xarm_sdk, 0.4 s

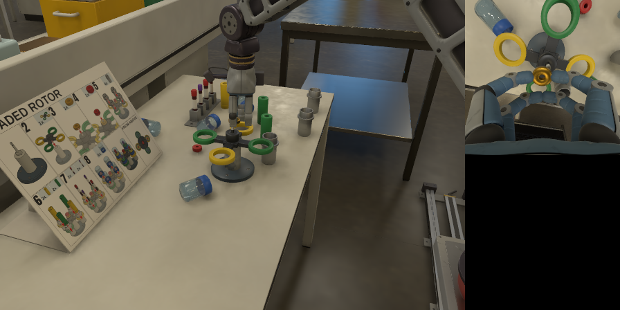R 849 -306 152, 0 0 -100, 26 -97 0, 24, tips 18 -20 131, 18 20 130, -18 6 130, -18 -6 130. Base. Camera 595 547 601, 26 -81 -52, -95 -31 0
arm.set_servo_cartesian([848.7, -306.3, 151.7, -180.0, 0.2, 14.9])
arm.set_gripper_position(159)
arm.move_thumb(18.4, -19.7, 130.7)
arm.move_index(18.4, 19.8, 130.5)
arm.move_middle(-18.4, 6.1, 130.0)
arm.move_ring(-18.4, -6.2, 130.0)
base.move(0.0, 0.0, 0.0)

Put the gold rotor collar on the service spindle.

arm.set_servo_cartesian([854.7, -314.9, 149.7, -180.2, 0.1, 14.9])
arm.set_gripper_position(59)
arm.move_thumb(18.4, -16.0, 129.1)
arm.move_index(18.4, 13.2, 128.0)
arm.move_middle(-18.4, 1.9, 127.8)
arm.move_ring(-18.4, -2.0, 127.8)
